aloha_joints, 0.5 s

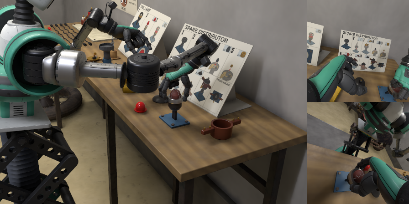R joints 93 36 -83 63 116 -113 -120, 507 -216 97, 1 0 -100, -90 43 -1, 51, tips 17 14 124, 24 80 125, 6 81 125, -10 43 56, -22 42 51. L joints 48 30 -32 133 31 -88 93, 486 22 217, 25 -70 -66, -94 -34 0, 49, tips 15 -3 125, 15 -91 125, 6 -43 74, -10 -40 66, -22 -39 60. Torso joints 235. Base. Camera -123 -1239 646, 42 80 -43, 89 -46 1
[0.837, 0.530, -0.561, 2.322, 0.546, -1.528, 1.630, 0.51, 0.015, -0.003, 0.125, 0.015, -0.091, 0.125, 0.006, -0.043, 0.074, -0.010, -0.040, 0.066, -0.022, -0.039, 0.060, 1.631, 0.628, -1.448, 1.105, 2.026, -1.977, -2.096, 0.53, 0.017, 0.014, 0.124, 0.024, 0.080, 0.125, 0.006, 0.081, 0.125, -0.010, 0.043, 0.056, -0.022, 0.042, 0.051, 0.235, 0.000, 0.000, 0.000]

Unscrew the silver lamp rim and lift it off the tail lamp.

[0.835, 0.531, -0.557, 2.320, 0.550, -1.524, 1.628, 0.50, 0.015, -0.003, 0.125, 0.015, -0.091, 0.125, 0.006, -0.044, 0.074, -0.010, -0.040, 0.067, -0.021, -0.039, 0.059, 1.713, 0.569, -1.595, 1.062, 2.051, -2.006, -2.271, 0.37, 0.013, 0.041, 0.118, 0.022, 0.064, 0.123, 0.007, 0.067, 0.122, -0.010, 0.043, 0.056, -0.022, 0.042, 0.051, 0.235, 0.000, 0.000, 0.001]
